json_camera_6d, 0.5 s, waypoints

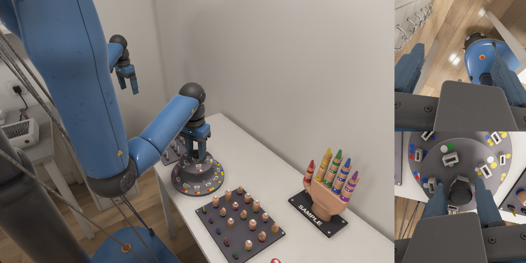R -4 75 798, 5 82 58, 85 27 -46, 39. L -345 -216 1157, 5 81 58, 76 35 -55, 94. Base. Camera 634, -5 -81 -58
{"right": {"position": [-0.004, 0.075, 0.798], "rotation": [0.532, -0.510, 0.676, 0.846, 0.274, -0.458], "gripper": 0.039}, "left": {"position": [-0.345, -0.216, 1.157], "rotation": [0.650, -0.468, 0.599, 0.758, 0.347, -0.552], "gripper": 0.094}, "base": [0.000, 0.000, 0.000]}

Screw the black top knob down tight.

{"right": {"position": [-0.004, 0.076, 0.798], "rotation": [-0.571, -0.449, 0.687, 0.819, -0.365, 0.443], "gripper": 0.039}, "left": {"position": [-0.345, -0.216, 1.157], "rotation": [0.650, -0.468, 0.599, 0.759, 0.348, -0.551], "gripper": 0.094}, "base": [0.000, 0.000, 0.000]}
